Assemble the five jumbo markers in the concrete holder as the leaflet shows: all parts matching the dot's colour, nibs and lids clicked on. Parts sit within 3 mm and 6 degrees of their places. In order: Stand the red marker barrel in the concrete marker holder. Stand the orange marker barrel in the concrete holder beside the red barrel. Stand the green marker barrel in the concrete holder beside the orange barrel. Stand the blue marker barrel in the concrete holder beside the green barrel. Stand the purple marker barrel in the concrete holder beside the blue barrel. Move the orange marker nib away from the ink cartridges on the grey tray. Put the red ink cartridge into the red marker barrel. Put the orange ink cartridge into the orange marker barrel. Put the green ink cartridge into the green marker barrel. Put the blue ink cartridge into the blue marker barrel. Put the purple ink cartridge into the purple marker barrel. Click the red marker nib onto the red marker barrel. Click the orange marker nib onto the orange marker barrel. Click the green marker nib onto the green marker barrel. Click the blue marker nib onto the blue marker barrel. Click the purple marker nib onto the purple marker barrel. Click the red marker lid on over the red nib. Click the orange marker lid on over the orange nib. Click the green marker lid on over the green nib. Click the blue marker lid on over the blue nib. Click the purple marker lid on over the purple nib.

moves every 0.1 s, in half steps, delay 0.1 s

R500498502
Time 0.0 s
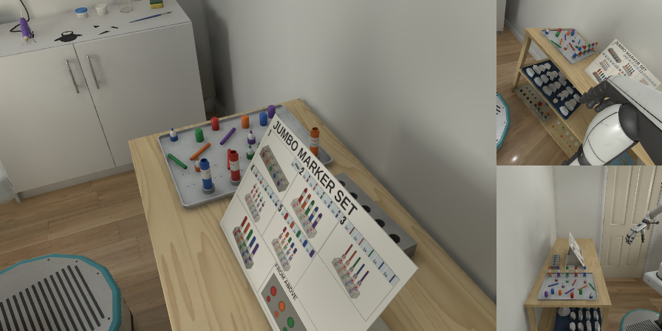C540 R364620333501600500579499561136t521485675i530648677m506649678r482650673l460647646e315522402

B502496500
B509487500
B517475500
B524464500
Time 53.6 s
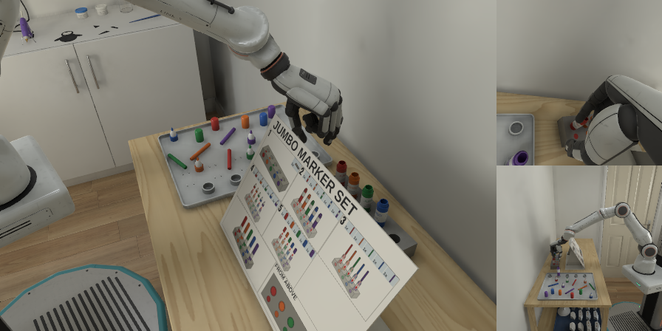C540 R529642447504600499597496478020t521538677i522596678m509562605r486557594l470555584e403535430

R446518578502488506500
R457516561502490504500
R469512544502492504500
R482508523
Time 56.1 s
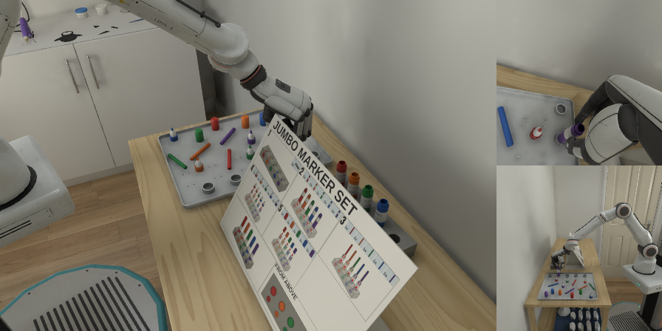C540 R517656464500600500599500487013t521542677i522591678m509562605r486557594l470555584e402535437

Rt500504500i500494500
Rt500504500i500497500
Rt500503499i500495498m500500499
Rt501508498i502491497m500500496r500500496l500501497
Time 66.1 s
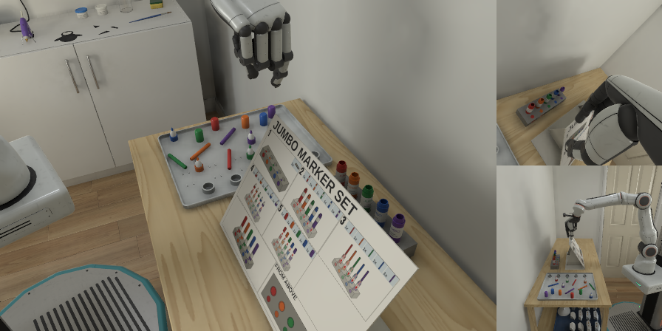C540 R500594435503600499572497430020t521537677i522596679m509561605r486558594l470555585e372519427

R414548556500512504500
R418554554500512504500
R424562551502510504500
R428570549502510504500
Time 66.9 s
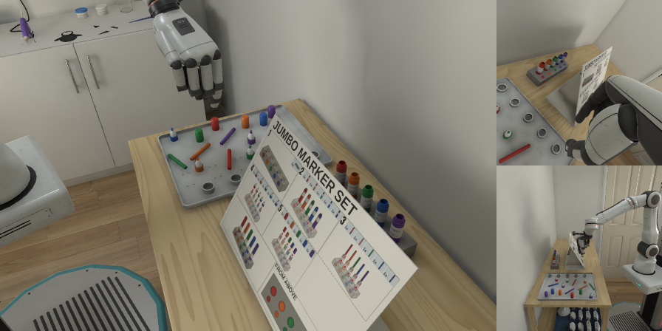C540 R467620457501600499559499419020t521537677i522596679m509561605r486558594l470555585e362517429

R458600527502508502500
R466600520502508502500
R475602512502508502500
R481598509502506502500
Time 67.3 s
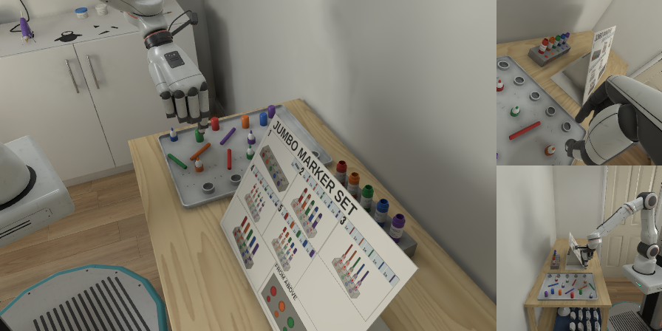C540 R458641463500600499553499415020t521537677i522596679m509561605r486558594l470555585e369519436

R488580505502504500500
R494558502
R498528500502502500500
R498506498
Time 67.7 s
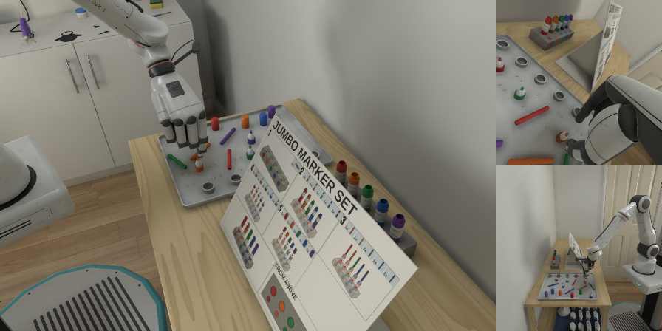C540 R456659464500600500550500413020t521537677i522596679m509561605r486558594l470555585e377524443

R498496498500500500500
R498498498
R500502500
R502522498
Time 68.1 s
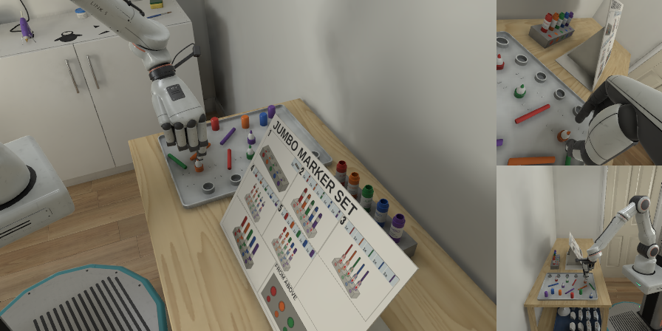C540 R456660464500600500550500413020t521537677i522596679m509561605r486558594l470555585e377524444

R502540498
R500544498
R500536498
R498520498
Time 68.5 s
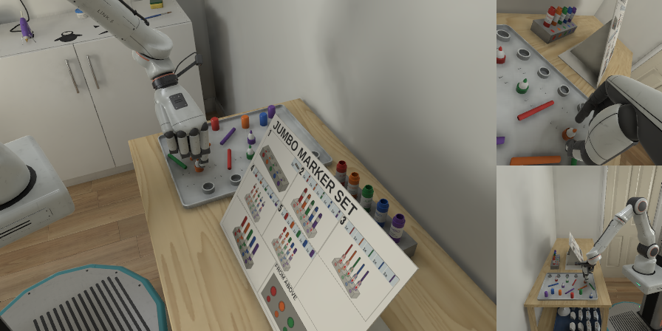C540 R456667464500600500550500413020t521537677i522596679m509561605r486558594l470555585e382527447

hold
hold
Rt500503500i499496500
Rt501505500i500493500
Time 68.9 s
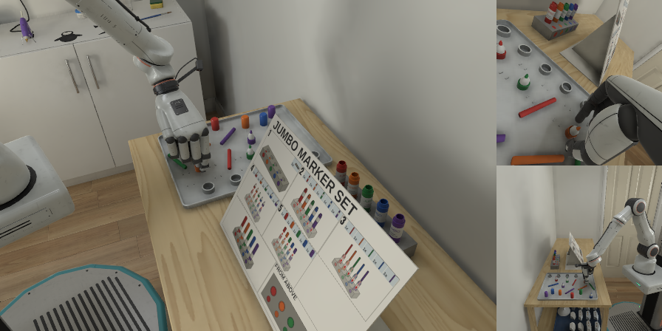C540 R456670464500600500550500413020t521537677i522596679m509561605r486558594l470555585e383528448

Rt500505500
Rt500505500i501493499
Rt500504500i501493500
Rt500504500
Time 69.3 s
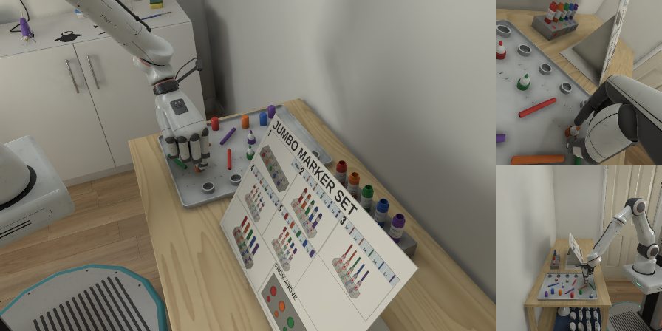C540 R456670464500600500550500413011t521543677i522589678m509562605r486558594l470555585e383528448

Rt500504500i500495500
Rt500504500i500493500
Rt500501499i500496499
Rt500506498i501493497m500500498r500500498l500501498
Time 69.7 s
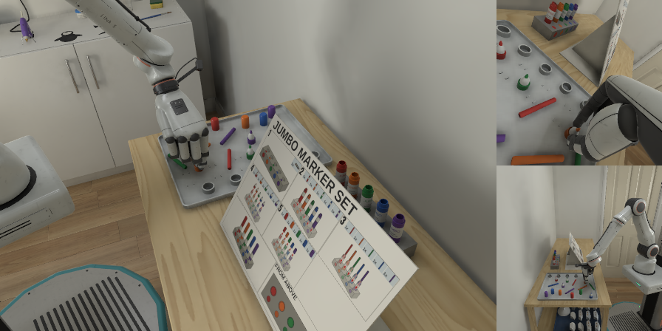C540 R456670464500600500550500413004t521547677i522583679m509562605r486558594l470555585e383528448

Rt501512496i502489495m500499495r500500496l501500496
Rt501514496i502489496r500500496l501501496
Rm500500495r500500496l501501496
Rm500500495r500500496l501501496
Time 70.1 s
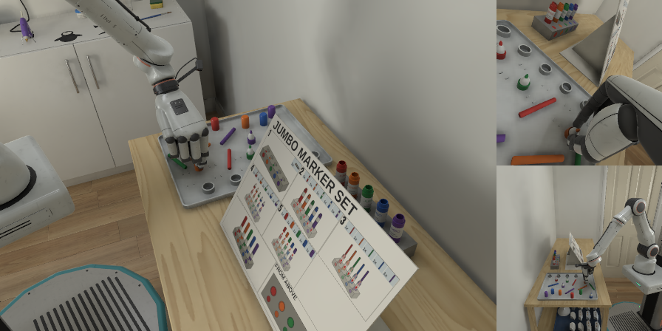C540 R456670464500600500550500413003t522547676i523581678m509561601r486558590l470556581e383528448

Rr500501496
Rm500500496r500501496l500501497
Rm500500496r500501496l500501497
hold
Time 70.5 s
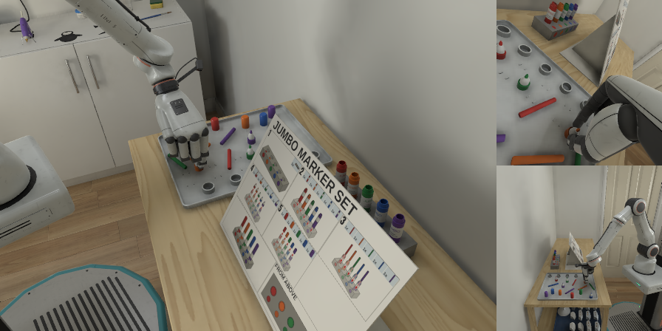C540 R456670464500600500550500413003t522547676i523581678m509561596r486558586l470557577e383528448

Rm500500496r500501496l500501497
R500500498
R502500498m500501497r499501497l500501498
hold
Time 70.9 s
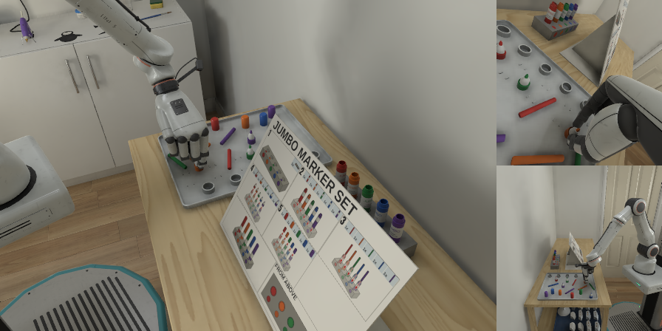C540 R456670464500600500550500413003t522547676i523581678m510562591r486559581l469558573e383528448

Rm500502498r499502499l500501499
R498500498
hold
R498488498
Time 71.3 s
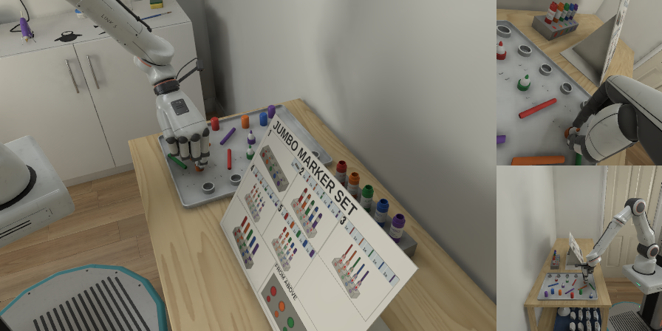C540 R456670464500600500550500413004t522547676i523581678m510564589r485561580l469560572e383528448

R498470498
R498448496502502500500
R499432490502504502500
R496432470502506502500
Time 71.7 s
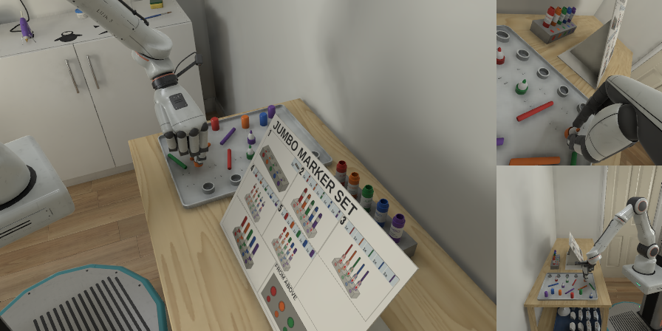C540 R456664464500600500549500413004t522547676i523581678m510564589r485561580l469560572e380525445

R490448441502508502500
R486480421502508502500
R484516415502508502500
R485534427502508502500
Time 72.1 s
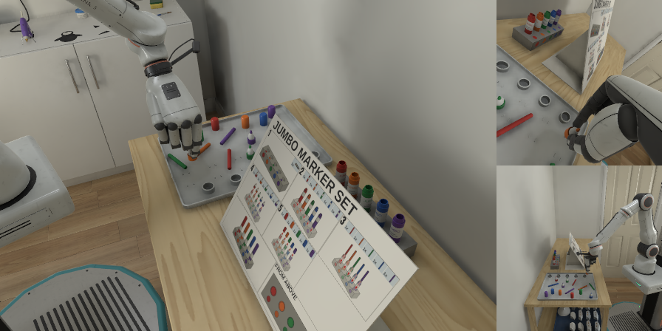C540 R454654453499600502545503411004t522547676i523581678m510564589r485561580l469560572e372520436

R488534445
R492530469
R495536486498502500500
R500538496
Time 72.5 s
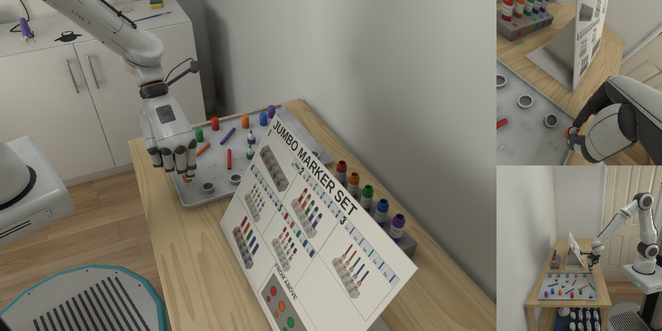C540 R452661441498600504542505409004t522547676i523581678m510564589r485561580l469560572e373520433

R500536500
R498526500
R498512500
hold
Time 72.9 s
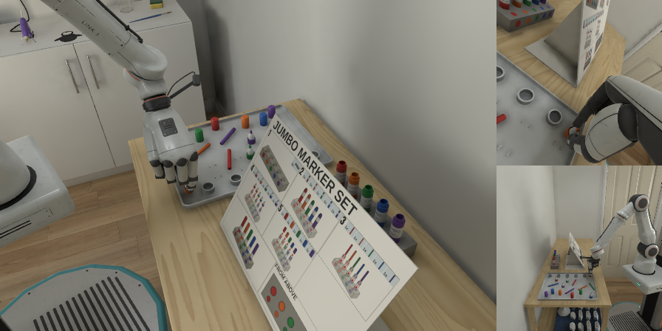C540 R452668441497600503541504409004t522547676i523581678m510564589r485561580l469560572e379522436

hold
hold
R500502500
R500506500
hold
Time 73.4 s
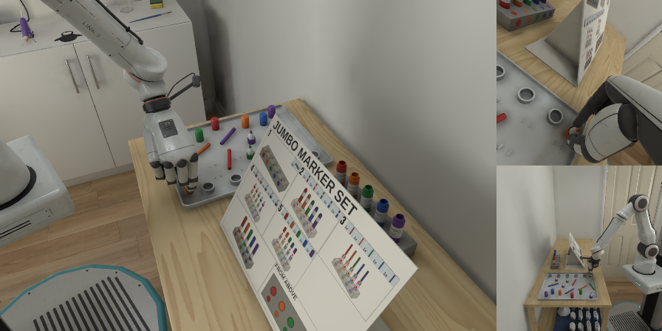C540 R452669441498600503541504409004t522547676i523581678m510564589r485561580l469560572e379523437

hold
R498500498
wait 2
R500500500
R500502500
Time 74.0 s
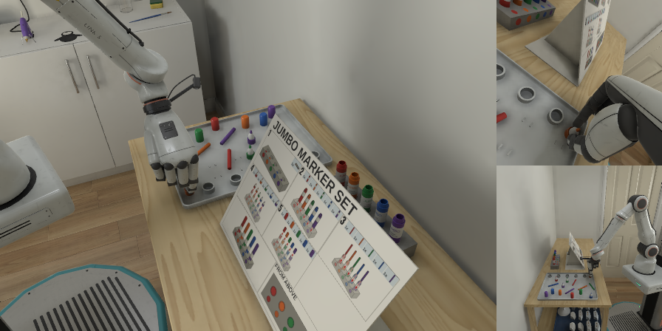C540 R452670441498600503541504409004t522547676i523581678m510564589r485561580l469560572e380523437

hold
R498502500
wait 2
R498500498t502522493i503480493m499500502r500500501l501499501
Rt502521493
